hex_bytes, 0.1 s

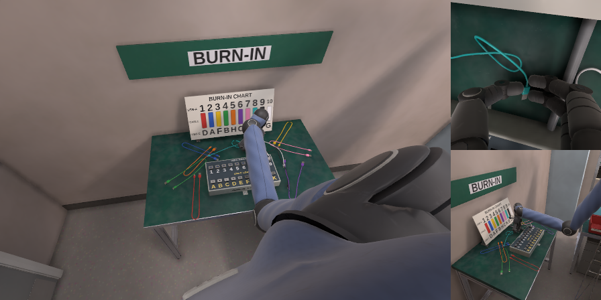R 139 945 784, -15 99 -2, 96 15 25, 7, tips 0 -15 159, 15 13 160, -15 15 161. Base. Head -35 50. Camera 952, 0 77 64, 100 0 0

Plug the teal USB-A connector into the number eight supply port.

7FC7FE80C7897EF7FEF248007F17FE8008167FE8008107F7800800800800800
